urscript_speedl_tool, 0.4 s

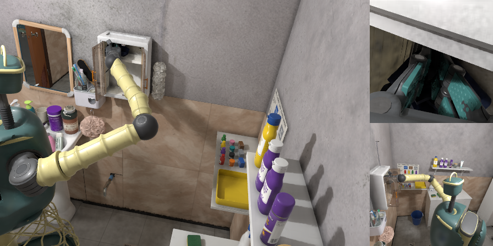R -358 611 1686, -19 -4 98, 98 0 19, 12. Base. Camera 2110, 6 55 83, 99 -11 0

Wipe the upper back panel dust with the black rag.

speedl(in_tool([0.006, -0.006, 0.004, 0.06, -0.04, 0.00]), a=5)
rq_move(241)
set_base([0.000, 0.000, 0.000])
